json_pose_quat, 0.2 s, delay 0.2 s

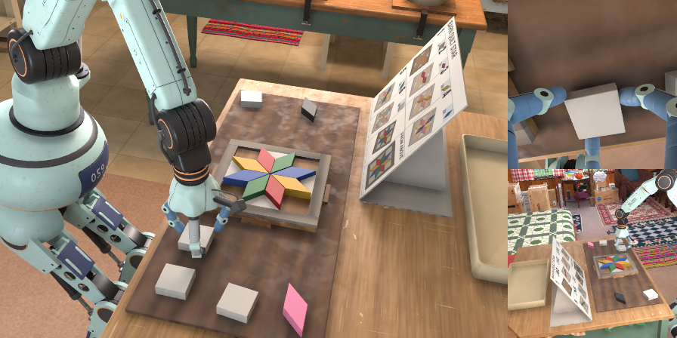R 398 -267 24, 4 4 -100, -71 -71 -6, 62, tips 0 -40 142, 33 19 140, -33 19 141. Base. Camera 639 -948 750, -16 77 -62, 97 23 4
{"arm": {"position": [0.398, -0.267, 0.024], "rotation": [0.026, -0.924, 0.382, -0.013], "gripper": 0.062, "thumb": [0.000, -0.040, 0.142], "index": [0.033, 0.019, 0.140], "middle": [-0.033, 0.019, 0.141]}, "base": [0.000, 0.000, 0.000]}

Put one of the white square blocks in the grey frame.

{"arm": {"position": [0.401, -0.252, 0.056], "rotation": [0.031, -0.923, 0.382, -0.013], "gripper": 0.047, "thumb": [0.000, -0.037, 0.141], "index": [0.029, 0.017, 0.138], "middle": [-0.029, 0.017, 0.140]}}
